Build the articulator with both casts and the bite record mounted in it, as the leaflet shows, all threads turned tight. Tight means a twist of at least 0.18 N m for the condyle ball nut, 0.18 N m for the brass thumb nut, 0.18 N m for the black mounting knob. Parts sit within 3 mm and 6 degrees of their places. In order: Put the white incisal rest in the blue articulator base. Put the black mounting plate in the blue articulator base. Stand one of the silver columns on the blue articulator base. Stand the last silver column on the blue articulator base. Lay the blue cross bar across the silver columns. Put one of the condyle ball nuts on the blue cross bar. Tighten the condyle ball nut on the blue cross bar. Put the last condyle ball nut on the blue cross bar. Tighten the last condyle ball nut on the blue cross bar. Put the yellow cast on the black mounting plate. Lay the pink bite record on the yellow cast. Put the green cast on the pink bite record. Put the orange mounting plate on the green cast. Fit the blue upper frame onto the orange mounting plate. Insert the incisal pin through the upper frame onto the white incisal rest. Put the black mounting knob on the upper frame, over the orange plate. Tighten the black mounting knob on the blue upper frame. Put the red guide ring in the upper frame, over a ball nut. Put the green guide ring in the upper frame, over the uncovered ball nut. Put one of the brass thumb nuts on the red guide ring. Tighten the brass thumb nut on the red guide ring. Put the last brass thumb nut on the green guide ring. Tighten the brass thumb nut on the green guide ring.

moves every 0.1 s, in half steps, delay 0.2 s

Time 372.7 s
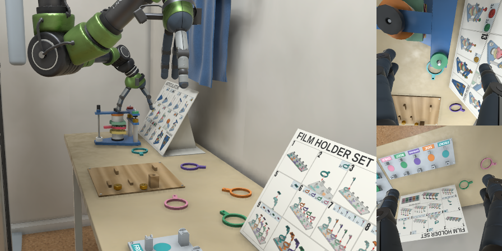C512 R497516454499600500477499597126t500425646i512574647m488574647e425509491 L444575690500600501594499535126t500575645i512425647m488426646e389508606

L545498435500538500500t500489500i500511500m500511500
L557498414500552500500t500489500i500511500m500512500
L562498399500560498500t500489500i500511500m500512500
L560500391500564498500t500489500i500511500m500512500
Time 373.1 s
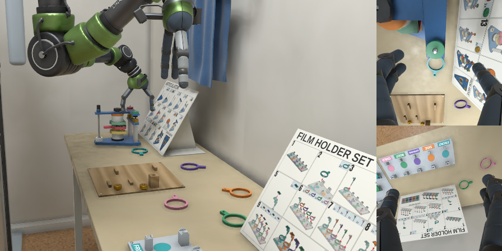C512 R497516454499600500477499597126t500425646i512574647m488574647e425509491 L449575684500600501597500524105t500562646i512439647m488440647e389508605

L555500386500566498500t500489500i500511500m500512500
L552498382500568498500t500489500i500511500m500512500
L546498380500568500500t500489500i500512500m500512500
L539500377500568500500t500489500i500512500m500512500
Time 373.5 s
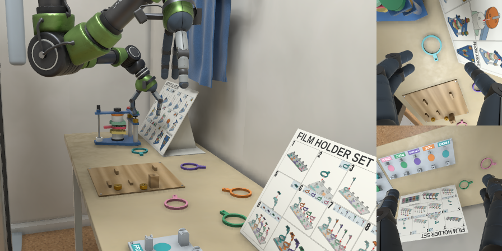C512 R497516454499600500477499597126t500425646i512574647m488574647e425509491 L460575665501600502599500485077t500548646i512453647m488454647e388509600

L532500374500570500500t500488500i500512500m500511500
L526500372498572498500t500495500i500505500m500505500
L519500371498572498500t500494500i500505500m500504500
L513498372500572500500t500496499i500503499
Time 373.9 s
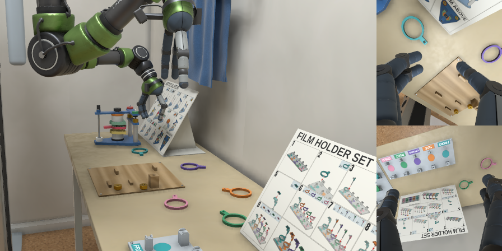C512 R497516454499600500477499597126t500425646i512574647m488574647e425509491 L468575643501600503584501446050t500535646i512467647m488468647e386509597

L507500372500574500500t500493498i500505499m500505499
L501502371500576500500t500498500i500502500m500502500
L493510373500578500500m500499500
L485516374500578500500m500499500
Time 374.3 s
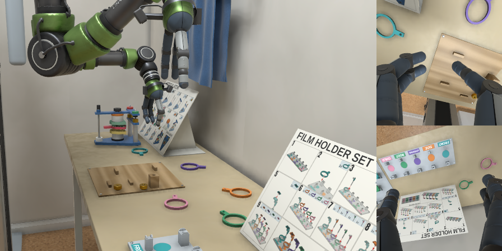C512 R497516454499600500477499597126t500425646i512574647m488574647e425509491 L471575620502600503552501415039t500528645i512472646m488473647e384509595

L479524376500578500500t500501500m500499500
L474530379500578502500
L469534384500580502500
L463538387500580502500
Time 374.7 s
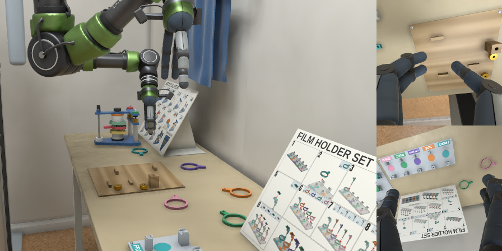C512 R497516454499600500477499597126t500425646i512574647m488574647e425509491 L469577598503600503506503400038t500528646i512472647m488473646e383509595

L458538392500580500500
L453540396500578500500
L450540400502578500500
L444540404502578502500
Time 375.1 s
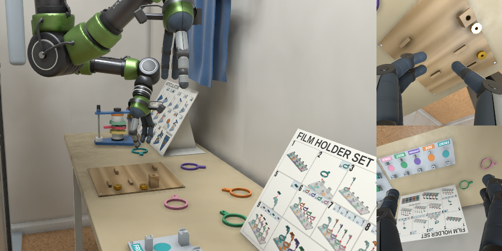C512 R497516454499600500477499597126t500425646i512574647m488574647e425509491 L463584577504600503458504409039t500528645i512472647m488473646e385509595

L444538410502576502500
L446536422502570502500
L457536444500552502500
L472536465500532500500
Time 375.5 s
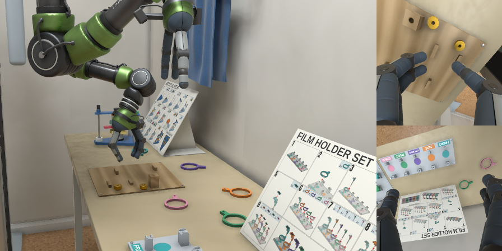C512 R497516454499600500477499597126t500425646i512574647m488574647e425509491 L454591559505600503420506440039t500528645i512472647m488473646e387509594

L486526485498514500500
L493512495
hold
L497500503500500500500
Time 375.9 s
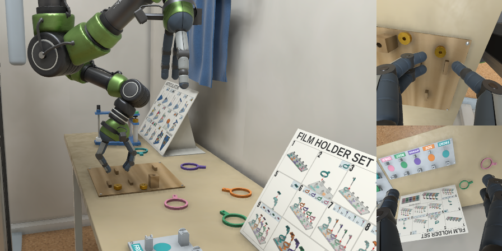C512 R497516454499600500477499597126t500425646i512574647m488574647e425509491 L449598551505600503408506461039t500528645i512472647m488473646e390509592

hold
L498502500
L498518500
L497536503
